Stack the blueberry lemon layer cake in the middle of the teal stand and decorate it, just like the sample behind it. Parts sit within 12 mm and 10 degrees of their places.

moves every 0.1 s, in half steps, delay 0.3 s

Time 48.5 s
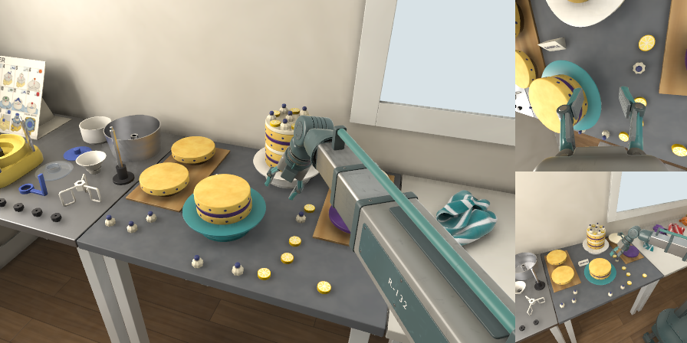C534 R517653464474591531588536468060e537600420

R560516550491478457500
R560516550491476457500
R561516551490476459500
R560516553492476460500
R560516553492478460500
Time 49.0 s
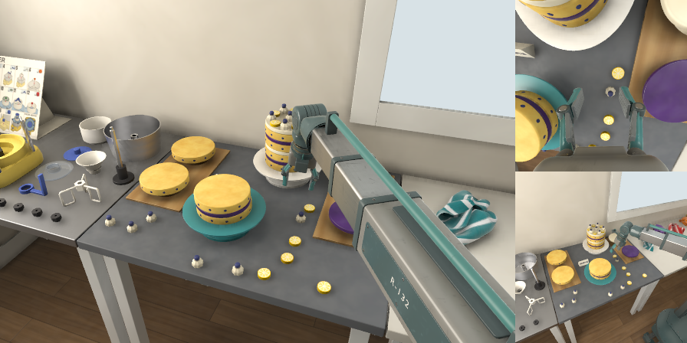C534 R530656475498597523598506483060e536600435

R560516553492478460500
R563516552492476460500
R563516552492476460500
R563516552492476460500
R560514553492478460500
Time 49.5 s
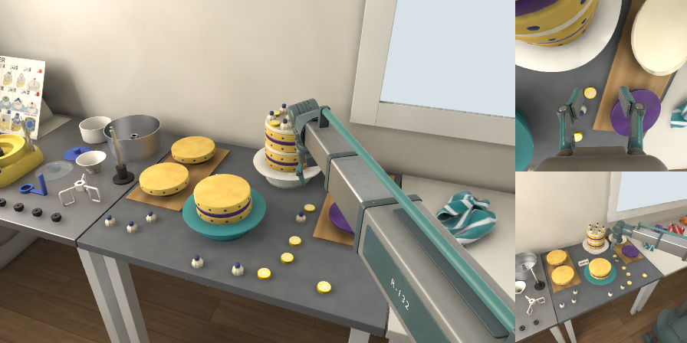C534 R543660485523596519597477500060e535604449

R562514554493478458500
R560514553492478460500
R552514546494480465500
R541510538494482472500
R526506523496488482500
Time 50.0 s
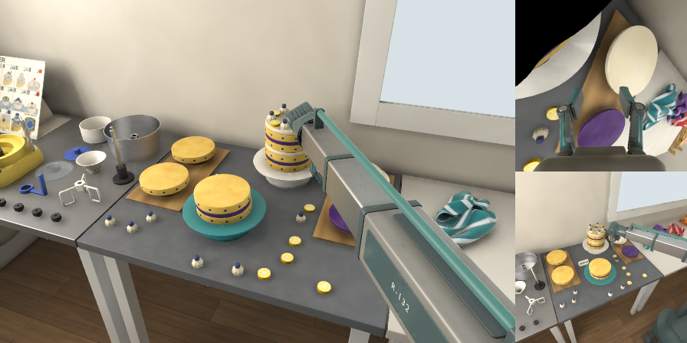C534 R556663496546587519585450518060e534611460

R514504512498494490500
R504502505
hold
hold
R510512503
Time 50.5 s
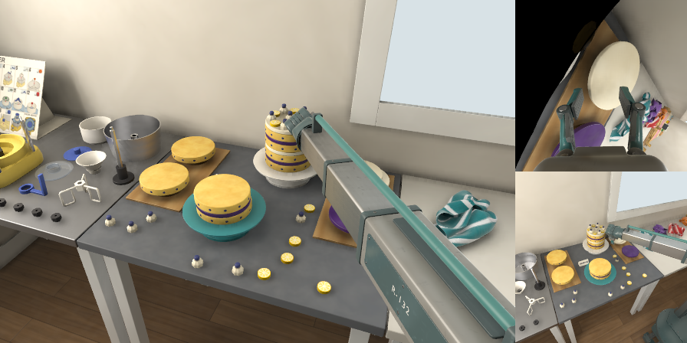C534 R563665502557579521574439528060e535617466

R521526507
R531534510
R530534512
R523524508
R513514505
R506492501501502498500
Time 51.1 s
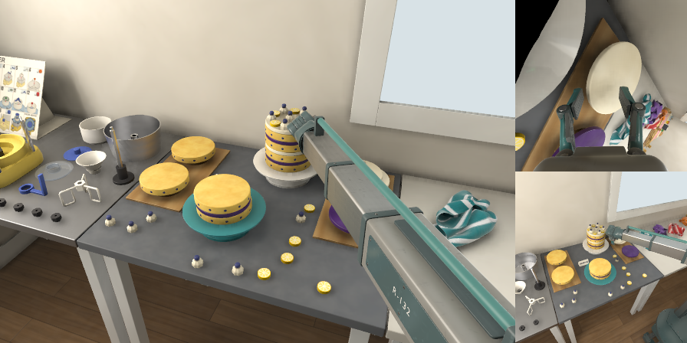C534 R565668503558579522574438528060e537620466

R502474501503502495500
R500464500506500489500
R498468499507500483500
R496474498510500473500
R496480498513500464500
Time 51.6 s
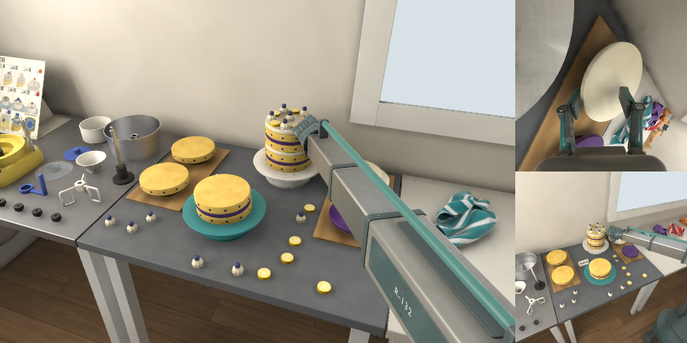C534 R568669504559578522573438527060e539622468

R495484497515500458500
R494484499516500457500
R494484499517500455500
R494484499517500455500
R495486497514500460500
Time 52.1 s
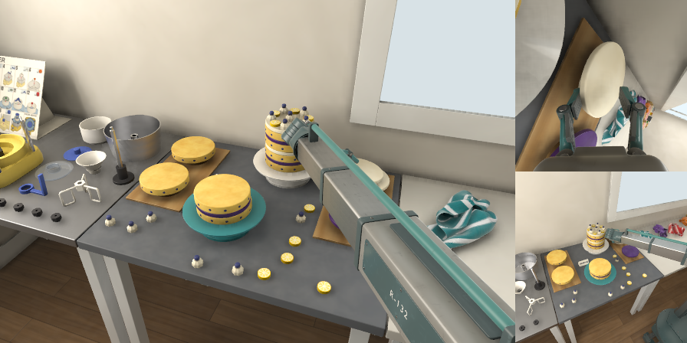C534 R568664504572564527560423522060e532624465

R494486499512500468500
R496492498509500480500
hold
hold
hold
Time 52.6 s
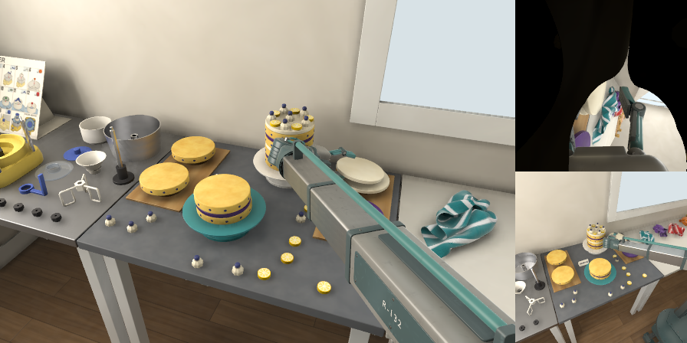C534 R567661504587537532534407512060e523635462

R500500500
hold
R500500500500500500460
R500500500500500500460
R500500500500500500460
R500500500500500500460
R500500500500500500460
hold
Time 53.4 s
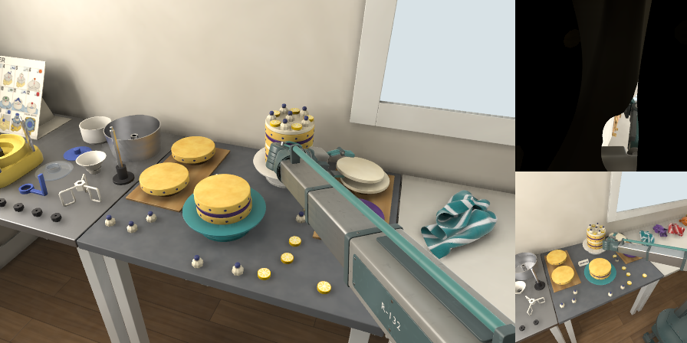C534 R566660504589532533530405510059e522637461

hold
hold
R500490500
R500476500
R494464494500498500500
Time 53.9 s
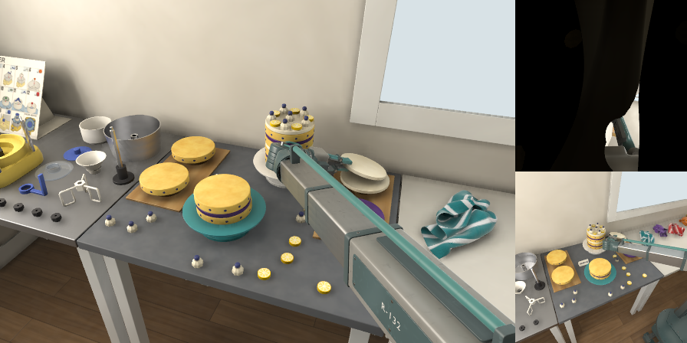C534 R566661504589532533530405510011e522637461

R482462483501496498500
R459460467501494498500
R432460448502492496500
R411458432502492496500
R396458422502492496500
